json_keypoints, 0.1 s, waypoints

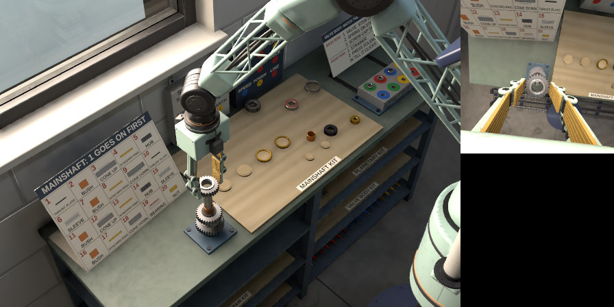R 609 469 243, 0 0 -100, 0 -100 0, 68. Camera -238 1136 1531, 50 -45 -74, -68 -73 -2
{"arm": {"points": [608.6, 468.9, 363.3, 608.8, 512.6, 243.2, 608.8, 424.9, 243.3]}}

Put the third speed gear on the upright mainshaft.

{"arm": {"points": [608.8, 468.8, 349.7, 609.0, 507.8, 229.7, 608.7, 429.7, 229.8]}}
